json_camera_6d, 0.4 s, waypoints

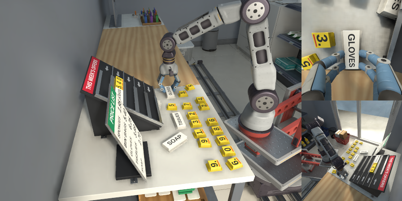R 95 -67 1203, 4 84 55, -99 10 -9, 33, tips 18 -24 147, 18 25 147, -18 25 147, -18 -24 147. Base. Camera 629, -4 -84 -55
{"arm": {"position": [0.095, -0.067, 1.203], "rotation": [0.127, 0.537, -0.834, -0.991, 0.099, -0.087], "gripper": 0.033, "thumb": [0.018, -0.024, 0.147], "index": [0.018, 0.025, 0.147], "middle": [-0.018, 0.025, 0.147], "ring": [-0.018, -0.024, 0.147]}, "base": [0.000, 0.000, 0.000]}

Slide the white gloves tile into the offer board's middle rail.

{"arm": {"position": [0.095, -0.067, 1.204], "rotation": [0.127, 0.537, -0.834, -0.991, 0.099, -0.087], "gripper": 0.016, "thumb": [0.018, -0.014, 0.143], "index": [0.018, 0.008, 0.141], "middle": [-0.018, 0.009, 0.141], "ring": [-0.018, -0.008, 0.141]}, "base": [0.000, 0.000, 0.000]}
